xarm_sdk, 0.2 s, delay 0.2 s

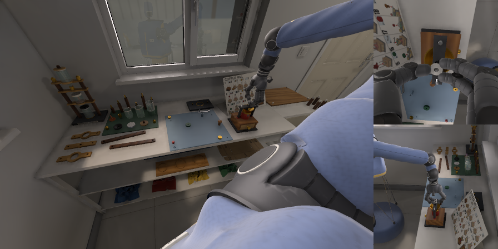R 391 -842 197, 6 -2 -100, -86 51 -6, 14, tips 0 -21 158, 15 16 160, -15 16 160. Base. Camera 116 -64 628, 57 -48 -66, -65 -76 0
arm.set_servo_cartesian([390.5, -842.0, 196.9, -176.7, 0.9, -120.6])
arm.set_gripper_position(77)
arm.move_thumb(0.0, -20.6, 158.3)
arm.move_index(15.2, 15.7, 159.8)
arm.move_middle(-15.2, 15.7, 160.2)
base.move(0.0, 0.0, 0.0)

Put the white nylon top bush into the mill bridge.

arm.set_servo_cartesian([389.8, -841.2, 186.4, -176.7, 0.8, -120.7])
arm.set_gripper_position(0)
arm.move_thumb(0.0, -17.2, 156.5)
arm.move_index(15.2, 13.2, 158.9)
arm.move_middle(-15.2, 13.2, 159.4)
